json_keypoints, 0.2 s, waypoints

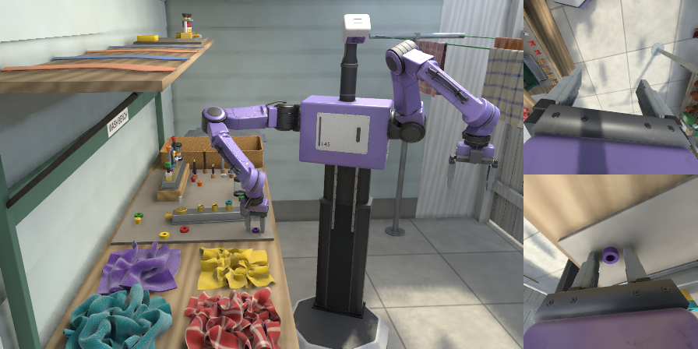R 389 -255 28, -21 -4 -98, 17 -99 0, 43. L 404 426 291, 0 0 -100, 0 100 0, 94. Base. Camera 1739 249 749, -89 -32 -33, -33 94 0
{"right": {"points": [413.8, -250.5, 144.8, 383.5, -223.9, 27.4, 394.2, -286.3, 27.6]}, "left": {"points": [404.4, 425.4, 411.1, 404.5, 482.5, 291.1, 404.4, 368.5, 291.0]}, "base": [0.0, 0.0, 0.000]}

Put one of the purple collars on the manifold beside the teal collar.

{"right": {"points": [413.4, -250.6, 145.7, 386.9, -245.1, 28.3, 390.3, -265.3, 28.4]}, "left": {"points": [403.7, 425.1, 411.3, 403.8, 482.2, 291.4, 403.7, 368.2, 291.3]}}
